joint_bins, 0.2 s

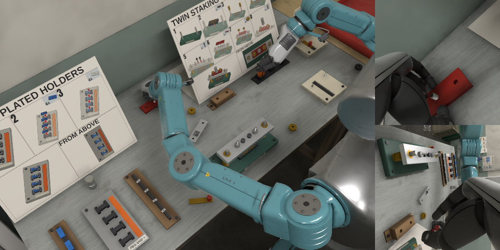R joints 90 42 -53 110 95 -72 -56, 537 -88 173, 51 18 -84, -34 94 -1, 12, tips 15 27 124, 15 66 125, 7 43 74. L joints 87 19 -64 56 43 -65 38, 755 180 -3, 0 0 -100, -100 -4 0, 19, tips 17 -22 107, 17 -69 108, 6 -43 67. Torso joints 162. Base. Camera 29 614 1006, 46 -37 -81, -64 -77 -2

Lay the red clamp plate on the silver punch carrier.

128 128 128 128 128 128 128 32 128 128 128 128 128 128 128 128 128 128 128 128 128 128 128 128 10 128 128 128 128 128 128 128 128 127 128 128 128 128
